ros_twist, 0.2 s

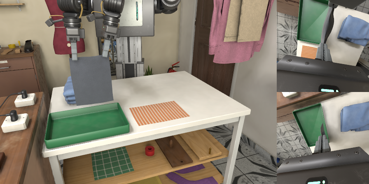R 581 -160 1108, 2 -7 -100, -94 -33 0, 2. L 540 -42 1109, 9 -25 -97, -94 -34 0, 2. Base. Camera 1400 148 1313, -91 -6 -41, -5 100 -2

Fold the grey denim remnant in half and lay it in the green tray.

right_twist: {linear: {x: 0.008, y: 0.001, z: -0.040}, angular: {x: 0.00, y: -0.04, z: 0.00}}
right_gripper: {position: 0.000}
left_twist: {linear: {x: 0.010, y: -0.001, z: -0.040}, angular: {x: 0.02, y: -0.02, z: 0.00}}
left_gripper: {position: 0.000}
cmd_vel: {linear: {x: 0.000, y: 0.000}, angular: {z: 0.00}}
